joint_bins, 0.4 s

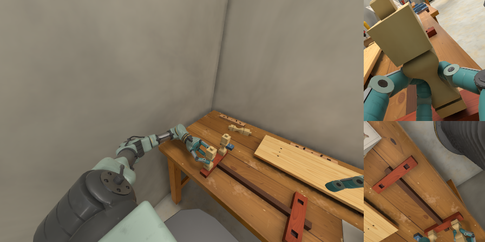R joints 112 35 -74 120 -108 132 112, 352 -136 326, 0 0 -100, -37 93 0, 142, tips 0 -82 147, 71 41 147, -71 41 147. L joints 33 51 -37 75 -69 100 145, 458 232 91, -6 -99 -11, -100 6 1, 7, tips 0 23 146, 5 -3 145, -5 -3 145. Torso joints 331. Base. Head 45 35. Camera 88 63 583, 58 58 -57, 70 -71 0

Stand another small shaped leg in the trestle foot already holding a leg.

128 128 128 128 128 128 128 255 128 128 128 128 128 128 128 128 128 128 127 127 126 127 129 125 39 128 128 128 128 128 128 128 128 128 128 128 128 128 128 128
